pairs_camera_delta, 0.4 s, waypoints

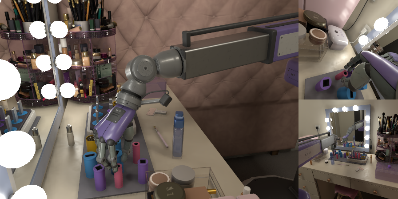R -76 150 578, 0 92 39, -60 31 -74, 25, tips 15 28 122, 24 67 123, 6 68 123, -9 32 78, -18 33 70. Camera 447, 0 -92 -40

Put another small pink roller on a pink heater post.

position x=+0 y=+12 z=+5 grip=-14 thumb thumb_x=+0 thumb_y=+6 thumb_z=+0 index index_x=+0 index_y=-8 index_z=-1 middle middle_x=+0 middle_y=-8 middle_z=+0 ring ring_x=+0 ring_y=+0 ring_z=-1 little little_x=+0 little_y=+0 little_z=+1
